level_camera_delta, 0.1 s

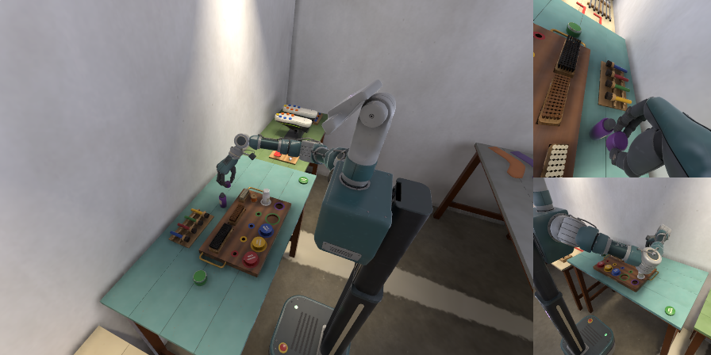R -162 827 935, -1 100 0, -76 -1 -66, 21, tips 15 28 124, 24 64 125, 6 65 125, -10 43 56, -22 41 51. Base. Camera 1754, 2 64 76, 100 -3 0

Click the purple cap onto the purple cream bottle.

R477498472500490500485t502522492i498489497m500489496r500499500l501499501 B500500500
